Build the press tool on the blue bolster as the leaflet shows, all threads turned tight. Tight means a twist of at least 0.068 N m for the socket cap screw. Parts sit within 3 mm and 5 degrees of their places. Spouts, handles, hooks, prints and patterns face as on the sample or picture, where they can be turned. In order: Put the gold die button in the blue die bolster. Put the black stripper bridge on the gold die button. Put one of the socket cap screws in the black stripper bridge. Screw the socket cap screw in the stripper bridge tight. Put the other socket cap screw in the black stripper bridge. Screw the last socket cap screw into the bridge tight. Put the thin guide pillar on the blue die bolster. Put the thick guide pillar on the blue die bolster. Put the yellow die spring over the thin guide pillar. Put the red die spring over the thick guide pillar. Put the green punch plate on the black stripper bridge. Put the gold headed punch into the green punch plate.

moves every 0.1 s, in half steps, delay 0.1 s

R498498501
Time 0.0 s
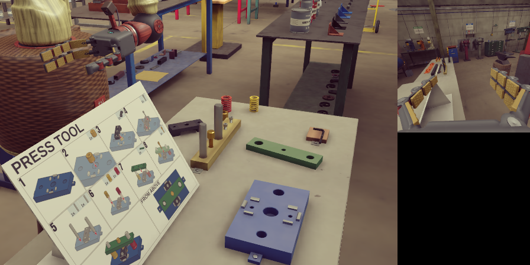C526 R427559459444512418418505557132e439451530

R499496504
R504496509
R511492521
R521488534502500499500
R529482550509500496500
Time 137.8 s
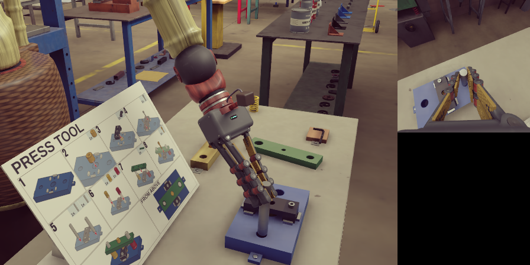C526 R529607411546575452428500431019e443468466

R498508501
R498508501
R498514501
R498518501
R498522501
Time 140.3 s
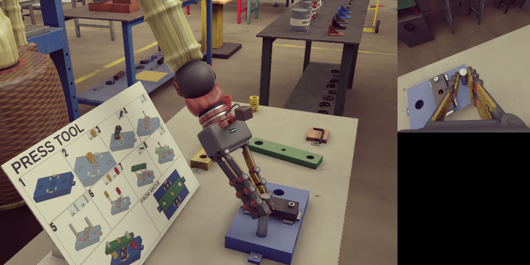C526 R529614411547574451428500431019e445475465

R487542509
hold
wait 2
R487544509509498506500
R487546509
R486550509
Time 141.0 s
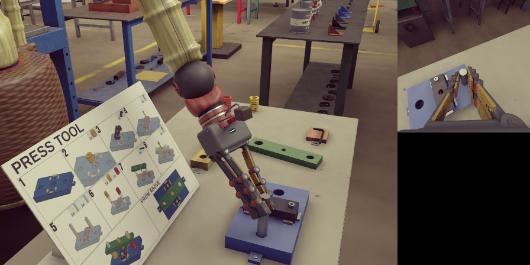C526 R529614411547574451428500431019e445475465

hold
R485552511
hold
hold
R490526506509500506515
R493504502
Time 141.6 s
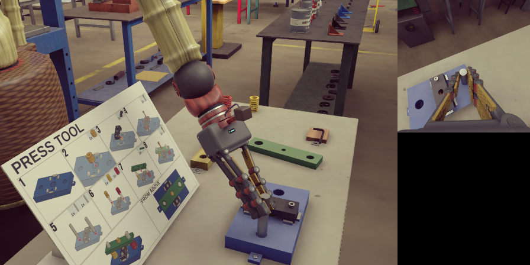C526 R528614411547574451428500431019e445475465

R495498503
hold
hold
hold
hold
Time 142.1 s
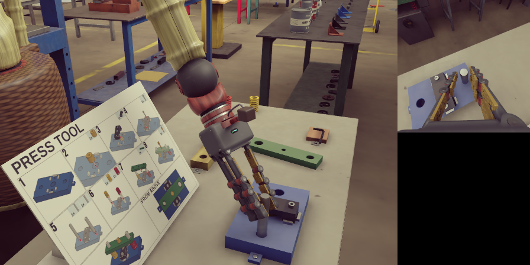C526 R528614412545576454428501431034e445472465

hold
hold
hold
hold
R493492502
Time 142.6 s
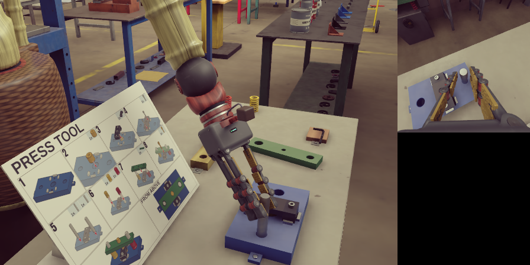C526 R528614412545577454428501431034e445472465

R490484506
R485472513
R478464522500500500509
R472456530500498500500
R470452538
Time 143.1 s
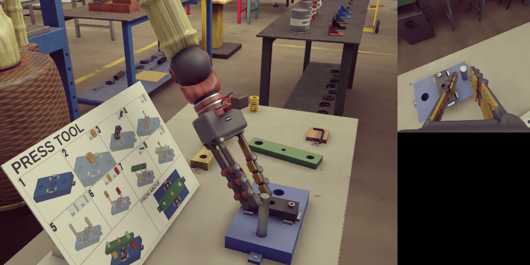C526 R525608415545576454428501431034e442468467

R471454555500496500500
R475462572500494500500
R479468589500492500500
R484474603500490500500
R484480609500488498500
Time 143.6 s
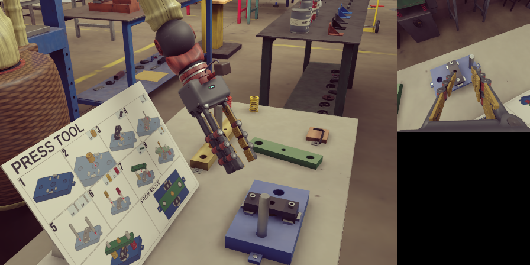C526 R519598434548576456432501427043e434456477

R486482610500488498500
R486484610500488498500
R488484610500488498500
R488486610500488498500
R488486610499488498500
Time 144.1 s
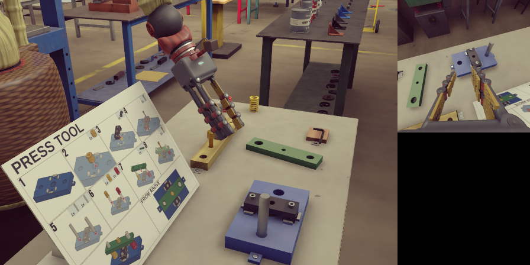C526 R515594463554575461440502420043e429450492

R488486610499488498500
R490486611499488498500
R490488611500488498500
R490488611500488498500
R488492610499490498500
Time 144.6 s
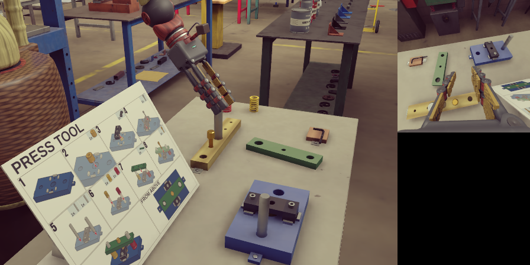C526 R513591493559573466448501414043e426448508

R487496606499490498500
R490506594499490498500
R492514576501490496500
R492520550500494498500
R494516525500496498500
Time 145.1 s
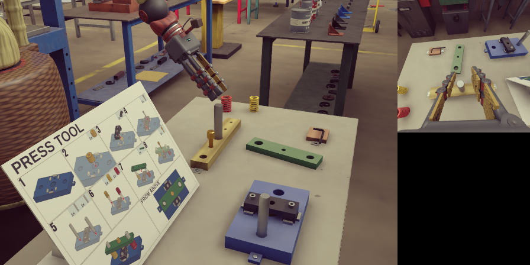C526 R510593518563571469456501410043e425449522

R498510510
R498504501
hold
hold
hold
R496504499
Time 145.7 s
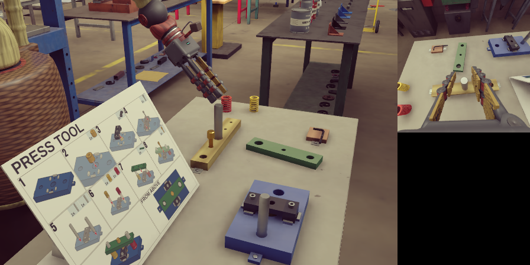C526 R510596520564571470457501410043e426452524

R496510499
R498522500
R498532500500500500500
R499538498
R497538497
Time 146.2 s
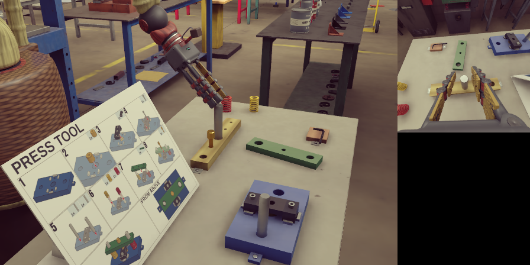C526 R510602520564571470457501410043e429457526

R496538499500500500500
R496536499500500500471
R498524500500500500500
R497516497
hold
